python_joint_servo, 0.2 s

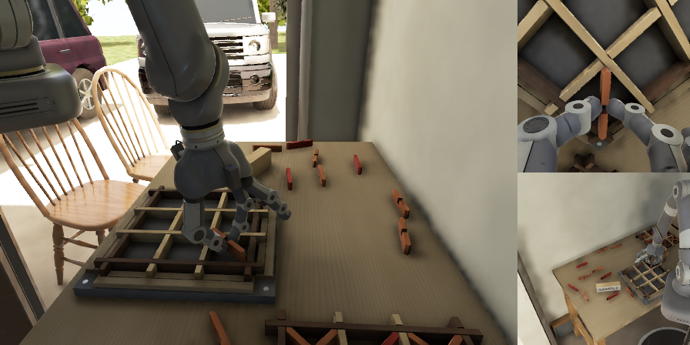R joints 69 37 10 127 -10 14 -65, 292 -363 63, 10 -2 -99, 99 10 10, 4, tips 0 -14 176, 30 113 167, 0 13 178, -30 109 169. Torso joints 880. Base. Camera 92 -755 396, 51 74 -44, 82 -58 -3
arm.servo_j([1.210, 0.643, 0.172, 2.220, -0.171, 0.249, -1.127])
arm.gripper.move(0.004)
arm.move_thumb(0.000, -0.014, 0.176)
arm.move_index(0.030, 0.113, 0.167)
arm.move_middle(0.000, 0.013, 0.178)
arm.move_ring(-0.030, 0.109, 0.169)
torso.move(0.880)
base.move(0.000, 0.000, 0.000)

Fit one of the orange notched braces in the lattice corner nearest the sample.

arm.servo_j([1.248, 0.666, 0.202, 2.185, -0.180, 0.314, -1.164])
arm.gripper.move(0.000)
arm.move_thumb(0.000, -0.010, 0.174)
arm.move_middle(0.000, 0.005, 0.176)
